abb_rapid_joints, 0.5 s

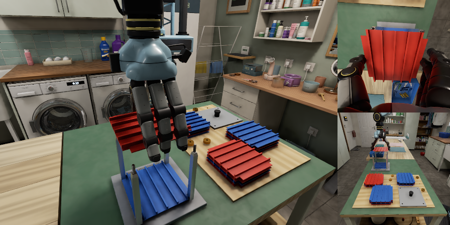R joints 5 51 8 76 -7 53 -18, 864 0 219, -1 0 -100, 92 39 -1, 144, tips 0 -86 176, 30 94 176, 0 82 178, -30 103 174. Torso joints 702. Base. Camera 1213 17 413, -89 7 -44, 7 100 1
MoveAbsJ [4.8,51.3,7.8,76.4,-7.3,53.5,-18.5], vmax, fine, tool0;
g_MoveTo 144.4;
Set_thumb [0.0,-85.6,176.2];
Set_index [30.3,94.0,175.9];
Set_middle [0.0,82.1,178.5];
Set_ring [-30.3,102.5,173.7];
Set_torso [702.2];
Set_base [0.0,0.0,0.0];

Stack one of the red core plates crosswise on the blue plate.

MoveAbsJ [4.8,52.8,7.6,75.3,-7.5,52.5,-18.5], vmax, fine, tool0;
g_MoveTo 129.6;
Set_thumb [0.0,-73.3,179.4];
Set_middle [0.0,63.0,182.1];
Set_ring [-30.3,107.5,170.3];
Set_base [0.2,0.0,0.0];
